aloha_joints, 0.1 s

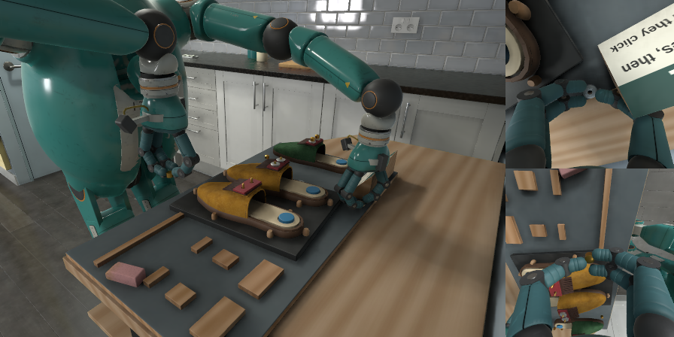R joints 94 65 -84 127 -89 76 79, 357 -152 933, 1 2 -100, -100 -4 -1, 4, tips 0 -13 130, 12 11 131, -12 6 130. L joints 93 21 -105 29 -63 72 80, 619 135 819, -3 -1 -100, 53 84 -2, 11, tips 0 16 129, 12 -12 131, -12 -12 131. Torso joints 477. Base. Camera 778 -489 1192, -53 73 -43, 81 58 0
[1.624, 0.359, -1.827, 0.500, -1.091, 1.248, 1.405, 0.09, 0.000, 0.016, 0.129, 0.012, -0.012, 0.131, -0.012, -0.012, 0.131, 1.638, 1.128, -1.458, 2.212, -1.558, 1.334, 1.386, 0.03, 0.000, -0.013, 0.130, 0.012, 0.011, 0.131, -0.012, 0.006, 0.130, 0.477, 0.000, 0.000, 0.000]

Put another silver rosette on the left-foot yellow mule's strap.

[1.626, 0.362, -1.828, 0.507, -1.091, 1.249, 1.409, 0.00, 0.000, 0.013, 0.128, 0.012, -0.009, 0.129, -0.012, -0.010, 0.130, 1.637, 1.128, -1.459, 2.211, -1.558, 1.333, 1.385, 0.00, 0.000, -0.011, 0.129, 0.012, 0.007, 0.129, -0.012, 0.006, 0.130, 0.477, 0.000, 0.000, 0.000]
